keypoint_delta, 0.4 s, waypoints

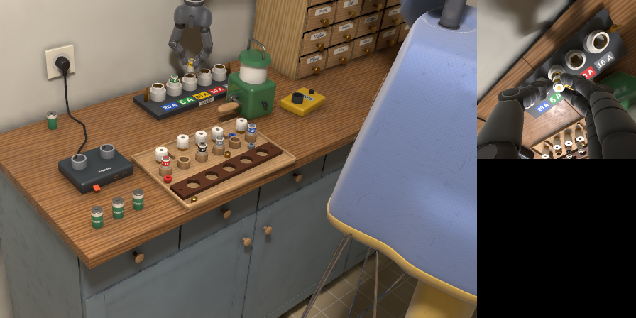R -66 838 1711, -1 100 0, 100 1 -5, 11, tips 0 -17 177, 15 16 178, -15 18 178. Camera 1817, 5 57 82, 100 -9 0

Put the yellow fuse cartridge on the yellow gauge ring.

R499516499510499499488499500t500504499i500497499m500496499
